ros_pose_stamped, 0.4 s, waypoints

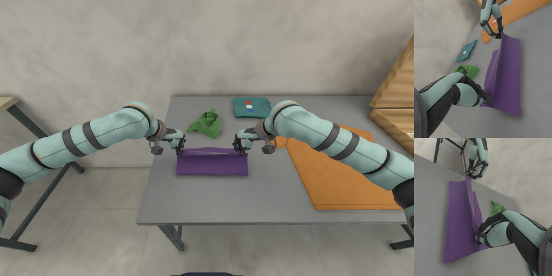R 520 -122 84, -9 0 -100, 69 73 -6, 0, tips 16 40 103, 19 52 104, 3 40 105. L 519 101 84, -9 0 -100, -73 68 7, 0, tips 9 -45 102, 17 -34 102, 3 -53 105. Base. Head 0 35. Camera 184 0 506, 69 0 -73, 0 -100 0
right_pose: {position: {x: 0.5201, y: -0.1216, z: 0.0836}, orientation: {x: -0.370, y: -0.928, z: 0.017, w: 0.043}}
right_gripper: {position: 0.0000}
right_thumb: {thumb_x: 0.0157, thumb_y: 0.0398, thumb_z: 0.1030}
right_index: {index_x: 0.0188, index_y: 0.0515, index_z: 0.1040}
right_middle: {middle_x: 0.0034, middle_y: 0.0396, middle_z: 0.1053}
left_pose: {position: {x: 0.5186, y: 0.1012, z: 0.0842}, orientation: {x: 0.402, y: -0.915, z: -0.019, w: 0.040}}
left_gripper: {position: 0.0000}
left_thumb: {thumb_x: 0.0094, thumb_y: -0.0448, thumb_z: 0.1023}
left_index: {index_x: 0.0171, index_y: -0.0343, index_z: 0.1024}
left_middle: {middle_x: 0.0033, middle_y: -0.0525, middle_z: 0.1045}
base: {forward: 0.0000, left: 0.0000, turn_left: 0.000}
head: {pan: 0.001, tilt: 0.612}

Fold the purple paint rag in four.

right_pose: {position: {x: 0.5470, y: -0.1224, z: 0.0693}, orientation: {x: -0.371, y: -0.928, z: 0.017, w: 0.042}}
right_thumb: {thumb_x: 0.0166, thumb_y: 0.0646, thumb_z: 0.0879}
right_index: {index_x: 0.0173, index_y: 0.0380, index_z: 0.0989}
right_middle: {middle_x: 0.0045, middle_y: 0.0286, middle_z: 0.0988}
left_pose: {position: {x: 0.5483, y: 0.1017, z: 0.0698}, orientation: {x: 0.403, y: -0.914, z: -0.019, w: 0.040}}
left_thumb: {thumb_x: 0.0167, thumb_y: -0.0683, thumb_z: 0.0885}
left_index: {index_x: 0.0144, index_y: -0.0193, index_z: 0.0932}
left_middle: {middle_x: 0.0043, middle_y: -0.0437, middle_z: 0.1009}
base: {forward: 0.0000, left: 0.0004, turn_left: 0.000}
head: {pan: 0.003, tilt: 0.612}
